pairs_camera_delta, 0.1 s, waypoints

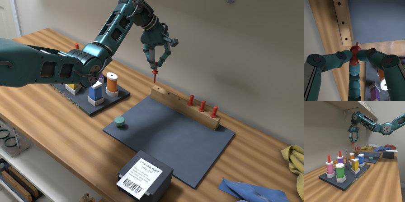R 14 -137 1028, 4 76 65, -97 19 -17, 9, tips 0 -13 152, 11 7 152, -10 6 152. Base. Camera 711, 10 -79 -61

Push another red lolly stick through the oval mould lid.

position x=-85 y=-28 z=+1 rotation rx=-0.8 ry=+2.6 rz=+2.3 grip=-9 thumb thumb_x=+0 thumb_y=+9 thumb_z=-5 index index_x=-14 index_y=-8 index_z=-8 middle middle_x=+14 middle_y=-7 middle_z=-8 | base forward=+0 left=+0 turn_left=+0.0
